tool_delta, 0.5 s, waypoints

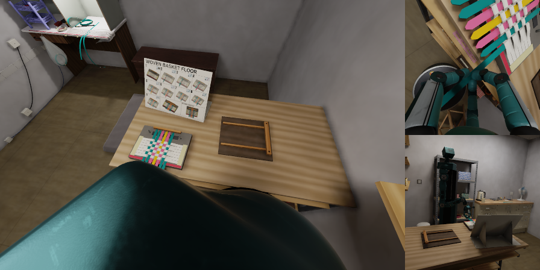R -216 722 181, 11 87 49, 94 -25 23, 8, tips 0 -16 152, 6 3 148, -13 8 152. Base. Head 44 58. Camera 766, 0 85 53, 100 0 0

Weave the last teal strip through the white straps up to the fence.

R525514519499501501492t500505498i500499500m506496497 B500500500
